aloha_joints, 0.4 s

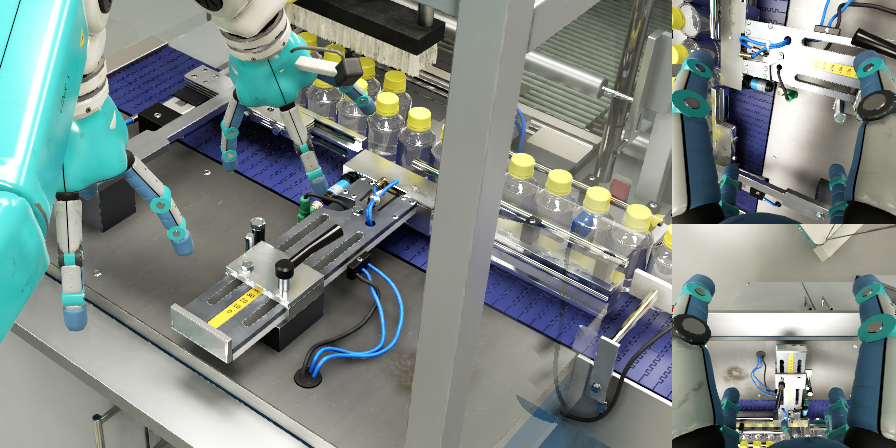R joints 94 21 -61 84 93 -103 -7, 419 15 1147, 0 0 -100, 0 100 0, 126, tips 0 -73 123, 72 0 123, 0 72 123, -72 0 123. L joints 76 50 -66 80 -113 86 -35, 603 287 1055, 31 18 -93, 18 -97 -13, 126, tips 0 73 123, 73 0 123, 0 -73 123, -73 0 123. Torso joints 528. Camera 508 -624 1677, 12 77 -63, 99 -12 4
[1.332, 0.866, -1.157, 1.403, -1.969, 1.505, -0.609, 1.00, 0.000, 0.073, 0.123, 0.073, 0.000, 0.123, 0.000, -0.073, 0.123, -0.073, 0.000, 0.123, 1.642, 0.362, -1.062, 1.466, 1.631, -1.790, -0.129, 1.00, 0.000, -0.073, 0.123, 0.072, 0.000, 0.123, 0.000, 0.072, 0.123, -0.072, 0.000, 0.123, 0.528]

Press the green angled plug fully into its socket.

[1.329, 0.862, -1.168, 1.413, -2.003, 1.494, -0.581, 1.00, 0.000, 0.073, 0.123, 0.073, 0.000, 0.123, 0.000, -0.073, 0.123, -0.073, 0.000, 0.123, 1.642, 0.362, -1.062, 1.466, 1.631, -1.790, -0.129, 1.00, 0.000, -0.073, 0.123, 0.072, 0.000, 0.123, 0.000, 0.072, 0.123, -0.072, 0.000, 0.123, 0.528]
